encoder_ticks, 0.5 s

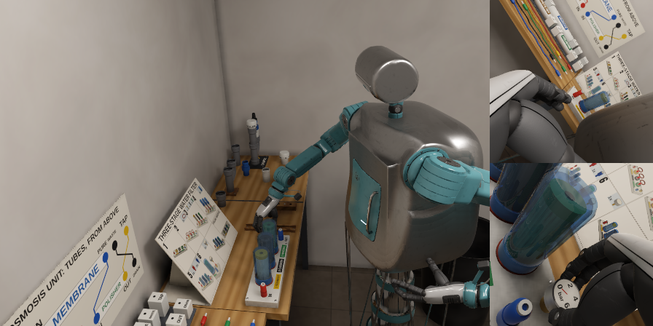R joints -7 57 -20 112 38 -41 15, 372 -326 70, 0 0 -100, 94 34 0, 31, tips 15 23 124, 24 70 125, 6 69 124. L joints -66 -13 38 121 118 -82 -12, 63 202 218, 24 -97 3, -91 -22 34, 96, tips 15 12 123, 21 -106 124, 4 -106 125. Torso joints 419. Base. Camera 588 1044 1017, -10 -90 -42, -98 15 -9
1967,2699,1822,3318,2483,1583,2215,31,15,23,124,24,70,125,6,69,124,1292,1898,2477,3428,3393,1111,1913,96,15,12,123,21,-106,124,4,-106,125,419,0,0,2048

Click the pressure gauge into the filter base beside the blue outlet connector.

1967,2707,1827,3329,2489,1575,2219,37,15,20,124,24,74,125,6,73,125,1293,1898,2477,3427,3393,1111,1913,96,15,12,123,21,-106,124,4,-106,125,419,0,0,2048
